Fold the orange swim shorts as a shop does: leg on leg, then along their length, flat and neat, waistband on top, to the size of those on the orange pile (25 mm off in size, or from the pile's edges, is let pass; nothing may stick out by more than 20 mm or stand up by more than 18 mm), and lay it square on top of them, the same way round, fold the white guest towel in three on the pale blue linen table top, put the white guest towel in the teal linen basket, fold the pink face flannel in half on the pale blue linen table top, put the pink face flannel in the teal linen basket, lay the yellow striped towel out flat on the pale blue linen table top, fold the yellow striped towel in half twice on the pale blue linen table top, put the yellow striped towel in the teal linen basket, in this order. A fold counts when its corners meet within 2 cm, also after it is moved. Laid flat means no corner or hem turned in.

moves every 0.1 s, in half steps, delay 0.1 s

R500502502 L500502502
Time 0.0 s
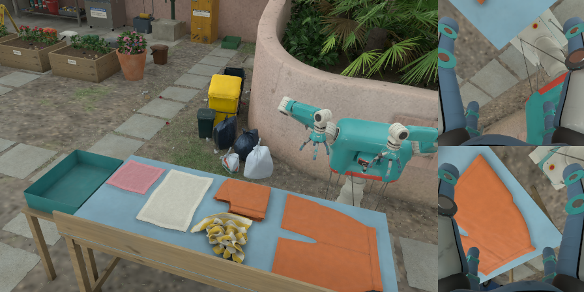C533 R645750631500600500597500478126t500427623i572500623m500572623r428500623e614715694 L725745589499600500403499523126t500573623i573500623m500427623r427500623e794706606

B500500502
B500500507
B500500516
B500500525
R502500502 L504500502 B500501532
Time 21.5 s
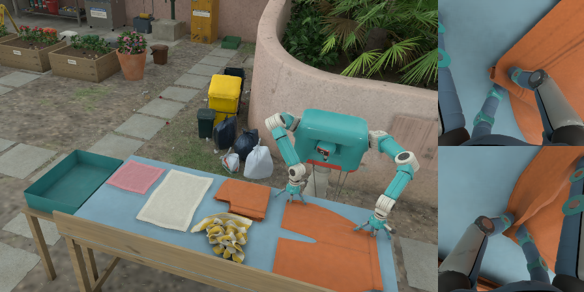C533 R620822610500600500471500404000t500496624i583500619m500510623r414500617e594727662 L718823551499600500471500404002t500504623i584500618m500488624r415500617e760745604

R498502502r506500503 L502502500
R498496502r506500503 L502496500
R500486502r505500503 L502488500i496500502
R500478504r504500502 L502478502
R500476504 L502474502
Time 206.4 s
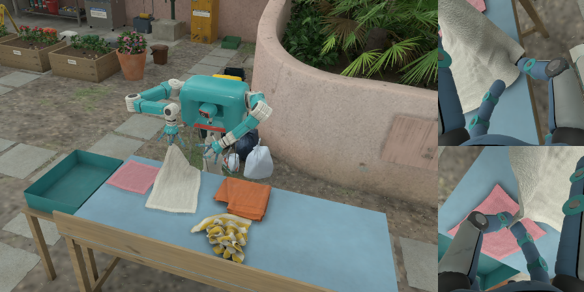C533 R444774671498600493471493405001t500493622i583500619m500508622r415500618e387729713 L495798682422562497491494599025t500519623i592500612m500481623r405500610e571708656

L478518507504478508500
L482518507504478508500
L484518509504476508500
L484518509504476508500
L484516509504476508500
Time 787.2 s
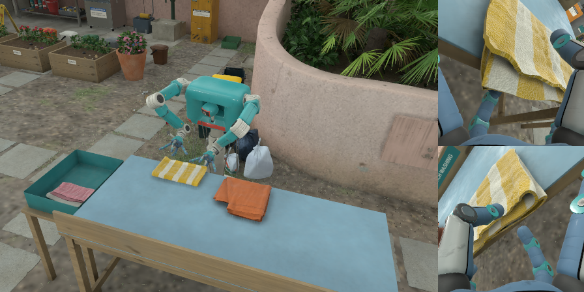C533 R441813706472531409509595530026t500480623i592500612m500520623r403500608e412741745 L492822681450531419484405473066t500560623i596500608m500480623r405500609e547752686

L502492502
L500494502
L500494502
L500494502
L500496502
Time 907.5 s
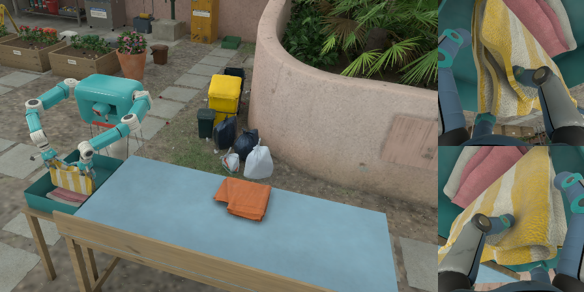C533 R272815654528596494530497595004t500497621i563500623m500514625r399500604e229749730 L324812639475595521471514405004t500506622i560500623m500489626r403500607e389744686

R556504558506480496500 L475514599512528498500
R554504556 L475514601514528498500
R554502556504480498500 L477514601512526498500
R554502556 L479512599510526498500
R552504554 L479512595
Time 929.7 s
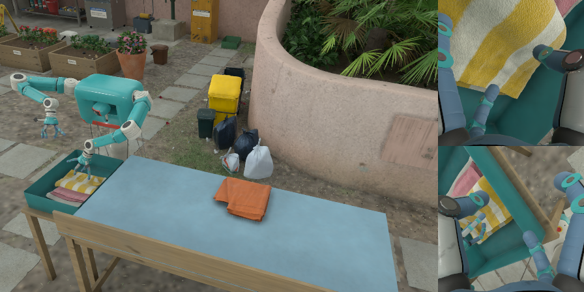C533 R246796709502586448527549583056t500461623i563500623m500530623r399500604e187729779 L298838676455588482472467410055t500539623i578500621m500471623r403500607e388756687

L506518512
L508518514
L508518514502500496500
L510516512
L510514510
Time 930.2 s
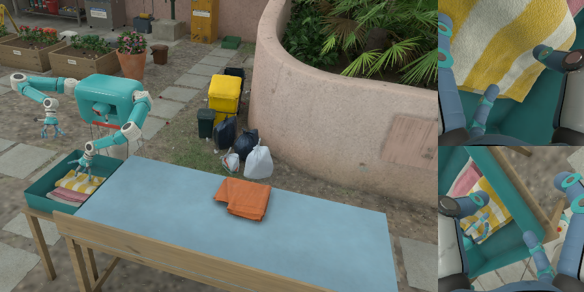C533 R246796709502586448527549583056t500461623i563500623m500530623r399500604e187729779 L299842677456588483472469409055t500539623i578500621m500471623r403500607e388758687

L508512510
hold
L506506512
hold
hold
L508504512
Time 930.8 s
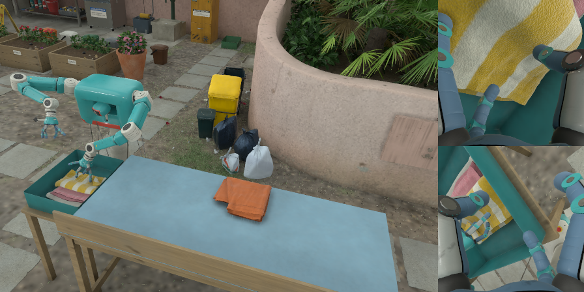C533 R246796709502586448527549583056t500461623i563500623m500530623r399500604e187729779 L300844676456588483472469409055t500539623i578500621m500471623r403500607e388759687

L510504512
L514504510
L516504509
L516506511502502498500
L516506513
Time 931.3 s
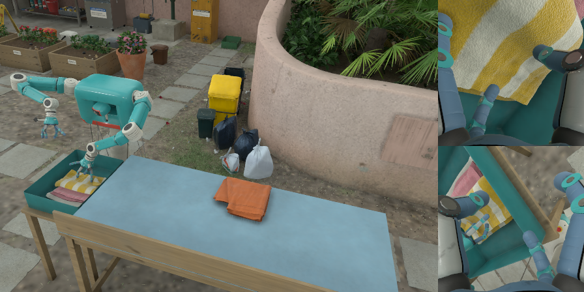C533 R246796709502586448527549583056t500461623i563500623m500530623r399500604e187729779 L302843676456588483472469409055t500539623i578500621m500471623r403500607e390759687

L516504513
L516502515
L517502517
L517502519
L517502519
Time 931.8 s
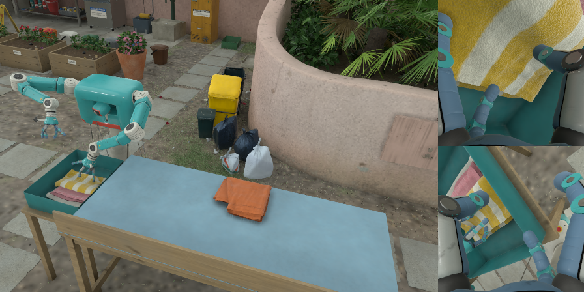C533 R246796709502586448527549583056t500461623i563500623m500530623r399500604e187729779 L305843678456588484472469409055t500539623i578500621m500471623r403500607e393759687

L517502519
L517502517
L515500518
L515500520
L515502518
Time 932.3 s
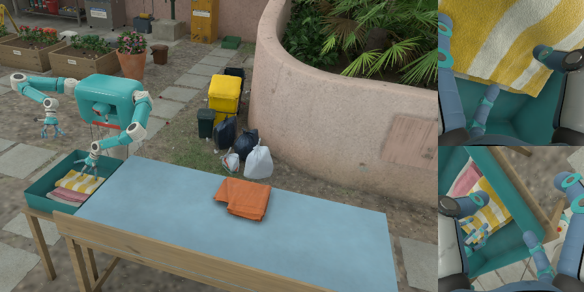C533 R246796709502586448527549583056t500461623i563500623m500530623r399500604e187729779 L308842680456588484472469409055t500539623i578500621m500471623r403500607e396759687

L517502517
L515500518
L515500520
L515500520
L515502518
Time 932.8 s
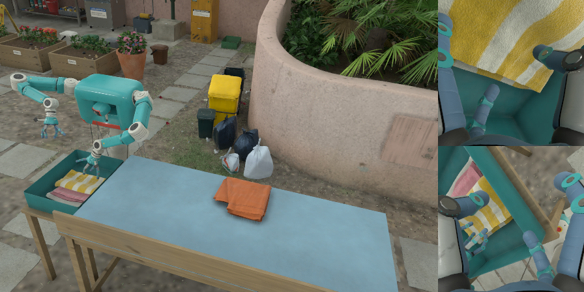C533 R246796709502586448527549583056t500461623i563500623m500530623r399500604e187729779 L310841682456588484472469409055t500539623i578500621m500471623r403500607e399758687

L515502518
L515502518
L515502518
L515502518
L515502518
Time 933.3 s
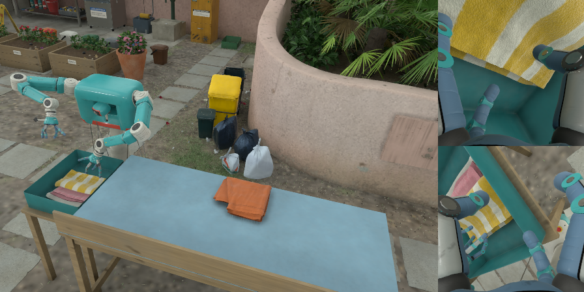C533 R246796709502586448527549583056t500461623i563500623m500530623r399500604e187729779 L313840684456588484472469409055t500539623i578500621m500471623r403500607e402758687

L513504520
L513504518
L513504518
L512504516
L510504514500500498500
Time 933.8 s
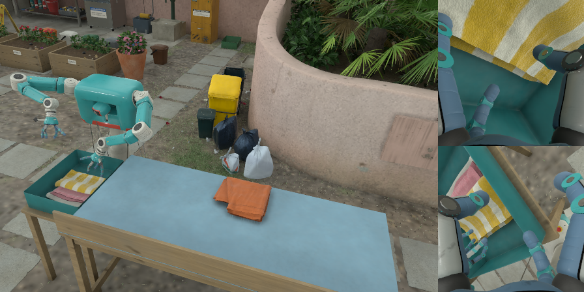C533 R246796709502586448527549583056t500461623i563500623m500530623r399500604e187729779 L316839686456588484472469409055t500539623i578500621m500471623r403500607e404758687

L508504514
hold
hold
hold
L506506508500496498500
L510504506498492498500
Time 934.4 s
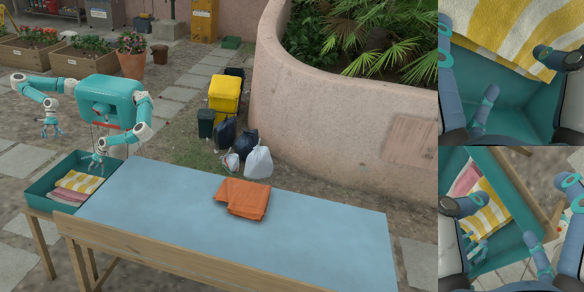C533 R246796709502586448527549583056t500461623i563500623m500530623r399500604e187729779 L317839687456588483472469409055t500539623i578500621m500471623r403500607e405758688

L514506506498486498500
L516506505496482498500
L518506505496480498500
L520506505496476498500
L522506503494474498500
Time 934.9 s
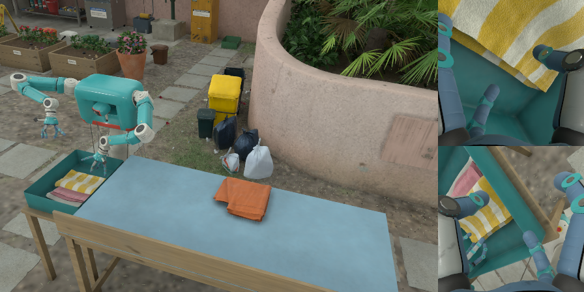C533 R246796709502586448527549583056t500461623i563500623m500530623r399500604e187729779 L320839686459587475486466407055t500539623i578500621m500471623r403500607e407762689

L520506505494476498500
L520506503496476498500
L520506503496474498500
L520506503494474498500
L518506503494476498500
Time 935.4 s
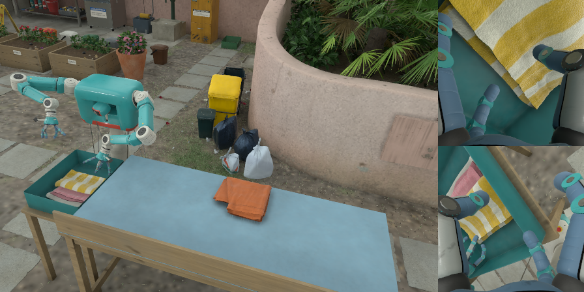C533 R246796709502586448527549583056t500461623i563500623m500530623r399500604e187729779 L325839685467586461509462408055t500539623i578500621m500471623r403500607e409767690

L518506503496476498500
L520506503496474498500
L520504501494474498500
L518504501494474498500
L518506503494474498500
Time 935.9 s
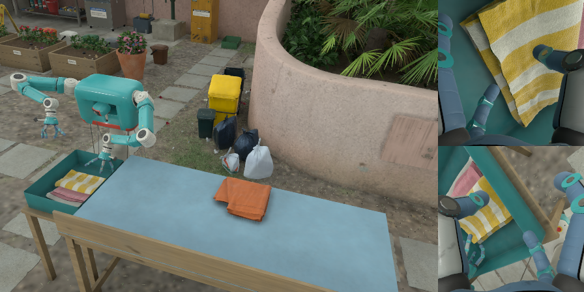C533 R246796709502586448527549583056t500461623i563500623m500530623r399500604e187729779 L330840684478584450530457415055t500539623i578500621m500471623r403500607e408772692

L520506501494476498500
L518506501496476498500
L518506501496476498500
L516504501496478498500
L514502502496480498500
